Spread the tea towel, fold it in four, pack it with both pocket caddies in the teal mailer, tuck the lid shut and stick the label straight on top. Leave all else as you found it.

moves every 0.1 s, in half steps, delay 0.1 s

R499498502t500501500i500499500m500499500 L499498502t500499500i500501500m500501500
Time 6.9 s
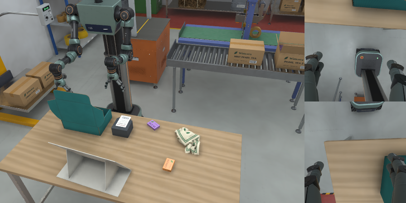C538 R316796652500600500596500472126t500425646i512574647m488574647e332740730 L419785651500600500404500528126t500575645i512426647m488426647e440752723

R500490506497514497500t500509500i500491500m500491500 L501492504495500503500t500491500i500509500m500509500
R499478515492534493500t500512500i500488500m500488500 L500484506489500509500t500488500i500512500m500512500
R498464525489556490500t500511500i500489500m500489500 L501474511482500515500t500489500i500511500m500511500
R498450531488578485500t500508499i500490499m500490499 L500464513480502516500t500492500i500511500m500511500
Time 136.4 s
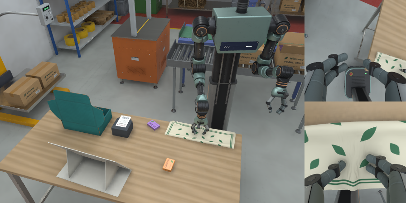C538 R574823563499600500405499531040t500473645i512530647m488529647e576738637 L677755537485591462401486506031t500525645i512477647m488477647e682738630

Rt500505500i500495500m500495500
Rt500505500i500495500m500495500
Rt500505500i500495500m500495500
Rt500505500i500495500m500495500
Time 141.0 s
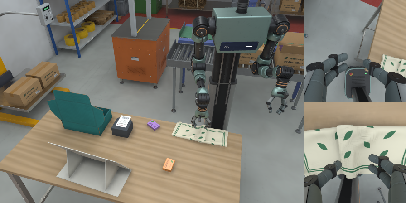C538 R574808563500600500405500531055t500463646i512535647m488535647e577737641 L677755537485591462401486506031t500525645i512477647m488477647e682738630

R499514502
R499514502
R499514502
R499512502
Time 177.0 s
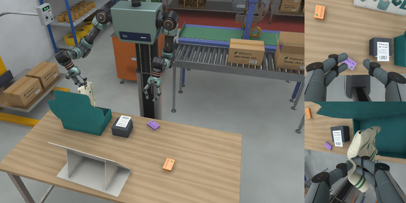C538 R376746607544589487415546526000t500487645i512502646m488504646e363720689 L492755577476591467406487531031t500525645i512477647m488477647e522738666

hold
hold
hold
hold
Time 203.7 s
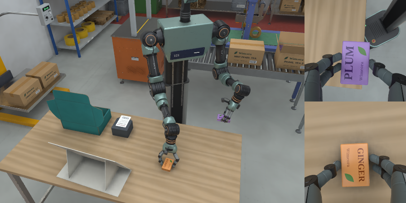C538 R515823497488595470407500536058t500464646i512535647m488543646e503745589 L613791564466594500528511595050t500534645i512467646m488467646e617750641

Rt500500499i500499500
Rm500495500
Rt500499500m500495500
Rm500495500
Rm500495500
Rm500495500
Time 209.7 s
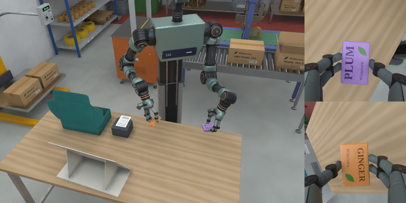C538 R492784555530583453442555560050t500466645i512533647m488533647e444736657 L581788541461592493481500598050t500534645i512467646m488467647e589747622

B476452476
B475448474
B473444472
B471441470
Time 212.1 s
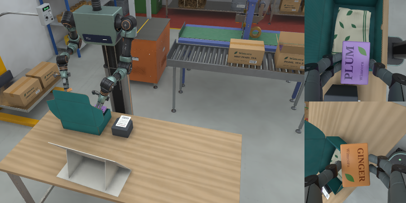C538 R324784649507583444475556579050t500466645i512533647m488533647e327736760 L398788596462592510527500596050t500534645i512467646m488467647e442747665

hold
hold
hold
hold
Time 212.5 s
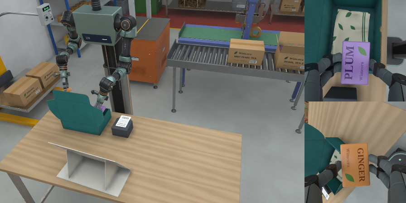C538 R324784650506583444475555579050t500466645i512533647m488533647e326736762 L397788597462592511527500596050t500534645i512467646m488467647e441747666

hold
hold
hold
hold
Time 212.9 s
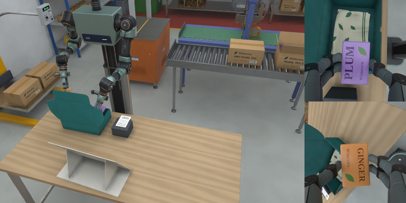C538 R323784650506583444475555579050t500466645i512533647m488533647e326736762 L397788597462592511527500596050t500534645i512467646m488467647e441747666

R503496499499496502500
R506492487501478509500i500491498m500490497
R513488475504456518500
R520484460505434529500
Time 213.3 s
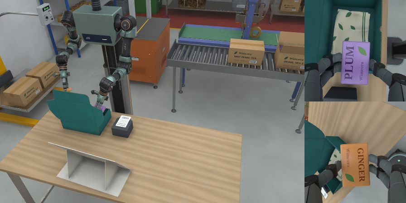C538 R324783649508583445468554578050t500466645i512533647m488533647e326737760 L397788597462592511527500596050t500534645i512467646m488467647e441747666

R523480451505416535500
R527480446504406537500
R527484444501404536500
R527492444498402531500
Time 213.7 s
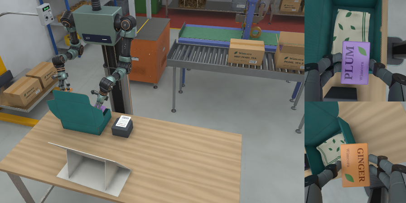C538 R329780637517588457415536539050t500466645i512533647m488533646e335749735 L397788596462592511527500596050t500534645i512467646m488467647e441747666

R525498443497400527500
R525506445494402523500 Lm500510497
R525512443490400522500
R524518447488400517500
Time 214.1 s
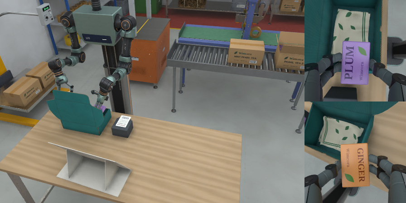C538 R334780626526591469404520479050t500466645i512533647m488533646e340751718 L397788597462592511527500596050t500534645i512467646m488467647e441747666

R524520449485400512500
R520522454485408508500
R518520460485418506500
R515516469488438504500
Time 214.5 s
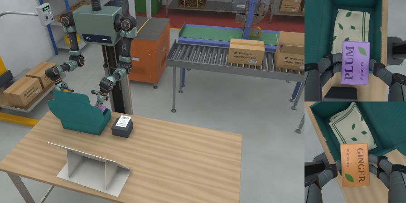C538 R339785615535592482442507419050t500466645i512533647m488533646e341749700 L397788597462592511527500596050t500534645i512467646m488467646e441747666

R511510480492456504500
R505504491495476503500
hold
hold
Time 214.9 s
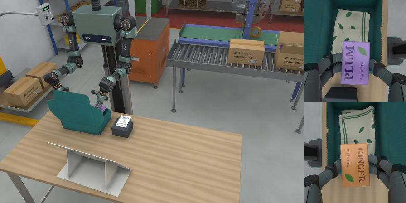C538 R342788610538592490473500404050t500466645i512533647m488533646e341747692 L397788597462592511527500596050t500534645i512467646m488467646e441747666

hold
R508520496 L488520498501500503500
R516544491499502502500 L477544494503500505500
R522562486 L469562492503500505500
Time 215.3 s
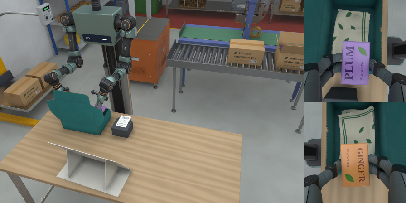C538 R343791609538592489473500404050t500466645i512533647m488533646e342747692 L395791596461591511527500596050t500534645i512467646m488467646e440747665

R522566486 L470566490503500505500
R518566489 L477566494502500507500
R513562494 L484562499500500506500
R509558499 L491558503
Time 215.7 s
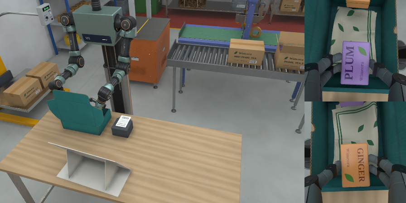C538 R346804607537592489472500404050t500466645i512533647m488533646e344746690 L390804594458590513528499596050t500534645i512467646m488467646e439746662

R506548502 L494548504500500500500
R503538503 L497538503499500497500
R502530501 L499530504496500494500
R502526501 L499526504494500492500
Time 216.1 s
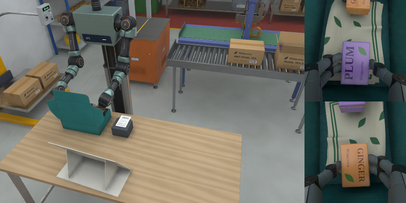C538 R348815606537592489472500404050t500466645i512533647m488533646e343746689 L388815594457589514528499596050t500534645i512467646m488467646e438745660

R501524503 L499524504495500490500
Rm500492499 L499512502
R499502502
hold
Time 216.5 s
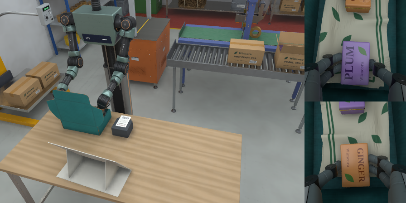C538 R348820606537592489472500404050t500466645i512533647m488533646e342745688 L388820595462592511528500596050t500534645i512467646m488467646e436745661

R501498503
hold
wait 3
Lt500492499i500506499m500507499
Rt500506499i500496499m500496500 Lt500497500i500502500m500502500
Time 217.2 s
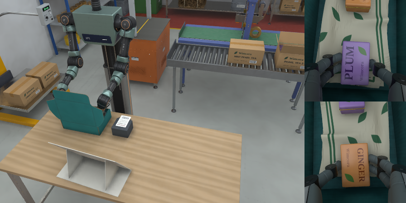C538 R348820606537592489472500404050t500466645i512533647m488533646e342745688 L388820595463592511528500596050t500534645i512467646m488467646e436745661

Rt500497500i500504500m500504501 Lt500501500i500499500m500499500
Rt500490500i500510500m500510500 Lt500502500i500498500m500498500
Rt500489500i500511500m500511500 Lt500503500i500497500m500497500
Lt500504500i500496500m500496500
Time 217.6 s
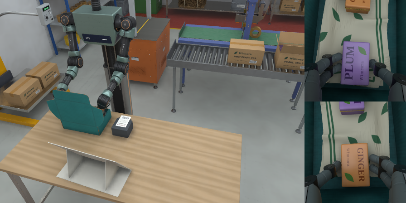C538 R348820606537592489472500404061t500460645i512539647m488539647e342745688 L388820595463592511528500596054t500537646i512465646m488466646e436745661

Rt500497500i500504500m500504500 Lt500508500i500491500m500491500
Ri500501500m500501500
Lm500494501
hold
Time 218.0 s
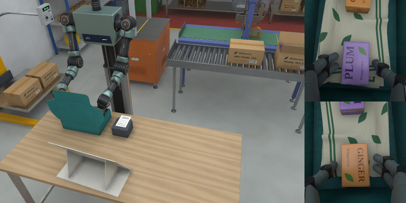C538 R348820606537592489472500404072t500455645i512544647m488544647e342745688 L388820595462592511528500596069t500544646i512458646m488458646e436745661

R499496502 L501496503
R499478502 L502480501503498505500
R497460501500498500500 L504460499504498508500
R497450503 L508450501504500508500
R494446504 L508448501504500508500
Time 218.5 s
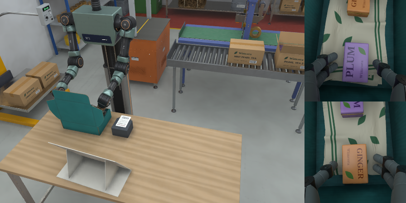C538 R347816606537592489473500404072t500455645i512544647m488544647e343745689 L388816594460591512527500596072t500545646i512456646m488456647e437745661

R490436505 L511438498503500505500
R486428504 L514428496
R483418507 L518418498501500503500
R483420507 L518420498
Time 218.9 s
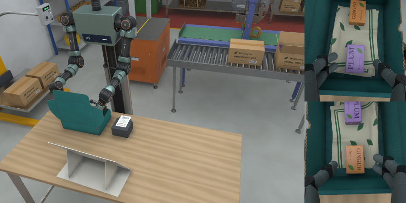C538 R345803606537592489473500404072t500455645i512544647m488544647e343746690 L391803594457589513527499596072t500545646i512456646m488456647e440746662

R485432506 L515432499
R490452505 L511452499
R495474503 L506474500
hold
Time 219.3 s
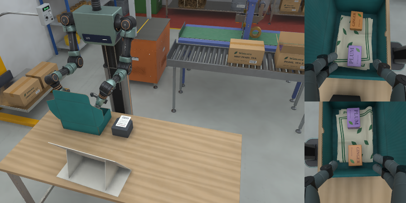C538 R342789608537592489473500404072t500455645i512544647m488544647e341746690 L394789593456589513527499596072t500545646i512456646m488456647e442746661

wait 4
L499498502
hold
hold
hold
R497488501492484504500t500509500i500492500m500491500 L502488501491516501500t500492500i500509500m500508500
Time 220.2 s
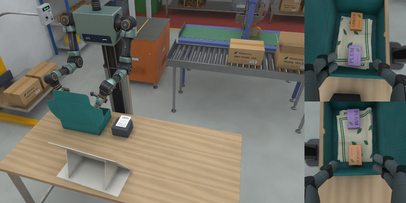C538 R342788607537592489473500404072t500455645i512544647m488544647e341746690 L394788593456589514527499596072t500545646i512456646m488456647e442746661

R493474502484466509500t500512500i500488500m500488500 L505474497480534502500t500488500i500512500m500512500
R489462501476448515500t500512500i500488500m500488500 L509462492468550500500t500488500i500512500m500512500
R487454500469436517500t500510500i500488500m500489500 L511454491460564499500i500507500
R486450497466428518500t500508499i500494499m500494499 L511448491458570500500t500492498i500507499m500507499
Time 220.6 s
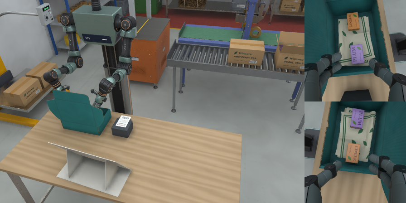C538 R340782607533593487502485401050t500466645i512533647m488533647e342746689 L395783591459591510553514584050t500534646i512467646m488467647e441746660

R484448499466424520500t500503500i500497500m500497500 L512446489455574502500t500497500i500503500m500503500
R484446499464424519500t500506499i500495499m500495499 L512448489455574502500t500493499i500505500m500506499
R484446499464424519500t500515496i500488498m500488498 L514448490454574499500t500484496i500512498m500513497
R484452497466426520500t500503500i500497500m500498500 L514450490456574500500t500497500i500502500m500503500
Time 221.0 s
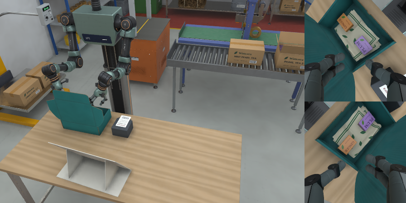C538 R336771606529593480556466424036t500474645i512527646m488527646e341746689 L398772589461592501586536536037t500527645i512473646m488473646e440746660

R481452494463424521500t500495501i500502501m500502501 L513450487456576500500t500504501i500498501m500498501
R480456491464424519500 L514456484456574500500
R479460489464424519500t500495501 L513460479456574500500
R476464483467424523500 L511464472456576498500i500499500
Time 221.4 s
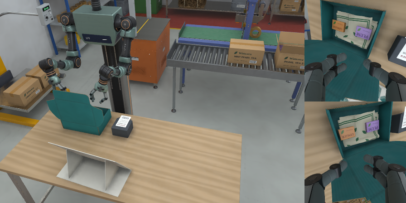C538 R333763604529592472587463469035t500474645i512525647m488526646e336745689 L400763586460592493591538481035t500526645i512474647m488474647e442745658

R474468478471424524500i500501500 L511468466460576495500
R472474471472422526500 L512474460462578494500
R469478466474422527500 L511478455463578492500
R468482464474422527500 L510482451463578490500
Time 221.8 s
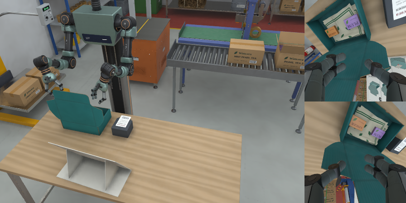C538 R327756599530590468593479529037t500472645i512527647m488526647e328743684 L403756578458590489564521426038t500528645i512473647m488473647e447743651

R468484464474424527500 L510484451463576490500
R469486466475430525500 L509486454467570493500
R474488472478442520500 L508488463470560494500
R479490480484454516500 L507490473477546494500
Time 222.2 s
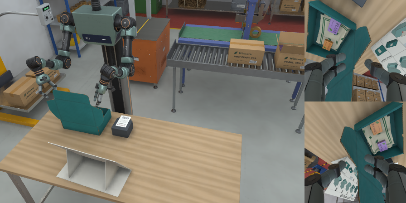C538 R319753590531590469560507580038t500472645i512527647m488526647e320737676 L405753566458590490509493401038t500528645i512473647m488473647e449737639

R489494488490470511500 L503494484484530497500
R494496494494484506500 L503496492492516497500
hold
hold
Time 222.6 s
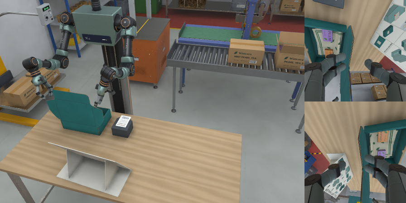C538 R317752587531590469543516589038t500472645i512527647m488526647e319735674 L405752562458590489490484402038t500528645i512473647m488473647e449735637

hold
R503514505 L499514504497500501500
R502530507497500501500 L501530504
R501538509 L502538507497500501500
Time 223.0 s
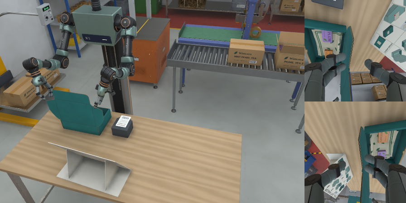C538 R317754588531590468543516589038t500472645i512527647m488526647e319735675 L405754562458590489490483402038t500528645i512473647m488473647e449736638

R501536509497502501500 L502536507497500501500
R502538507497502501500 L500538506497500501500
R504538508496500501500 L501538504497500501500
R502536507 L501536504497500501500
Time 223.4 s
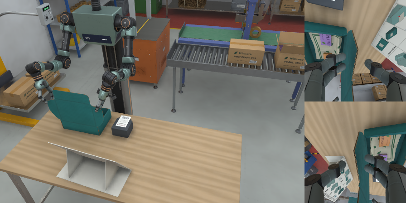C538 R317763589530589466543519588038t500472645i512527647m488526647e321739679 L405763563457589487490481402038t500528645i512473647m488473647e451739642

R502530507 L503528505
R501516504 L501516504
hold
hold
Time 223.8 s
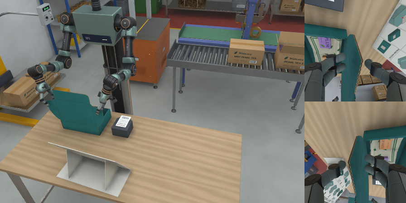C538 R317768589530589466543520588038t500472645i512527647m488526647e322741682 L406768564456589487490480402038t500528645i512473647m488473647e451740645

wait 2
R501498503t500504500i500496500m500496500 Lt500496500i500504500m500504500
Ri500495500m500495500 Li500505500m500505500
Rt500505500i500495500m500495500 Lt500496500i500505500m500505500
Rt500505500i500495500m500495500 Lt500496500i500505500m500505500
Rt500504500i500495500m500495500 Lt500496500i500505500m500505500
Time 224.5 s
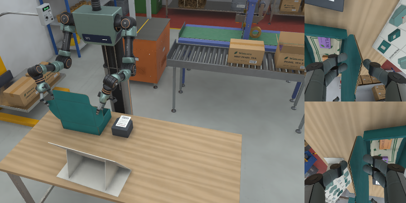C538 R318768589530589466543520588030t500476645i512523647m488522647e322741682 L406768564456589487490480402030t500524645i512477647m488477647e451740645

Rt500504500i500495500m500495500 Lt500496500i500505500m500505500
Rt500504500i500495500m500495500 Lt500496500i500505500m500505500
Rt500504500i500495500m500495500 Lt500496500i500505500m500505500
Rt500504500i500495500m500495500 Lt500496500i500505500m500505500
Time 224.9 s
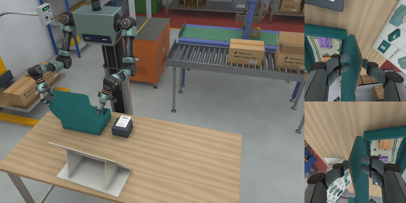C538 R318768589530589466543520588019t500481645i512517647m488517647e322741682 L405768564456589487490480402020t500520645i512482647m488483647e451740645

Rt500504500i500495500m500495500 Lt500496500i500505500m500505500
Rt500504500i500495500m500495500 Lt500496500i500505500m500505500
Rt500504500i500495500m500495500 Lt500496501i500505500m500505500
Rt500504500i500495500m500495500 Lt500496501i500505500m500506500
